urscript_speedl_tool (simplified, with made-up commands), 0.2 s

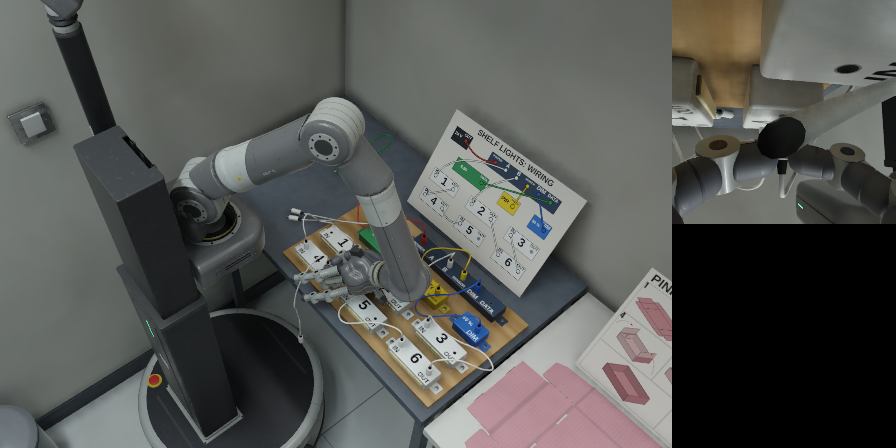R -22 1300 959, -65 54 54, -65 -3 -76, 6, tips 0 -16 158, 30 95 176, 0 13 161, -30 94 177. Base. Camera 2187, 0 76 64, 100 0 0

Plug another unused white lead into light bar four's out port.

speedl(in_tool([0.011, 0.000, 0.010, 0.00, 0.00, 0.00]), a=5)
rq_move(255)
set_thumb([0.000, 0.000, 0.000])
set_index([0.000, 0.000, 0.000])
set_middle([0.000, 0.000, 0.000])
set_ring([0.000, 0.000, 0.000])
set_base([0.000, 0.000, 0.00])
